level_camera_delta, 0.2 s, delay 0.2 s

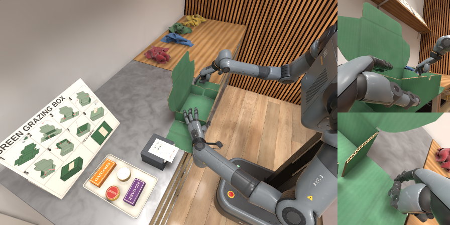R 240 738 916, 13 99 0, -92 12 38, 0, tips 35 77 94, 30 114 119, 6 40 65, -13 37 59. L 168 716 575, 40 47 79, 56 56 -61, 86, tips 46 -21 125, 30 -117 118, 6 -130 118, -21 -141 100. Base. Camera 1555, 0 75 67, 100 1 0

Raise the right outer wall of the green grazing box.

R511492496500500499500t500500501i499493502m500500501r500500501 L499509500497499493499t499499500i500500500m500500500r501509508 B500500500
